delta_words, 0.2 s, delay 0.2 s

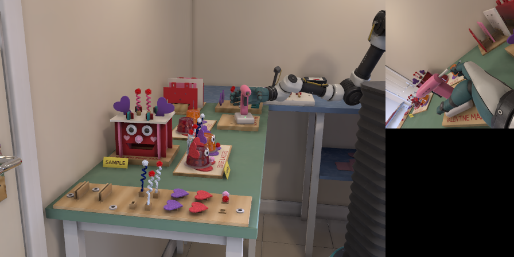R 218 324 1659, -39 7 -92, -92 -3 39, 96, tips 15 -12 123, 21 104 125, 4 106 125, -12 106 122, -27 99 105. Base. Camera 434, 0 27 96, 100 0 0

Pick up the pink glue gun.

R left 4 down 2 near 7 close 17t500511502i501488501m500486500r500487500l499495502 B500500500
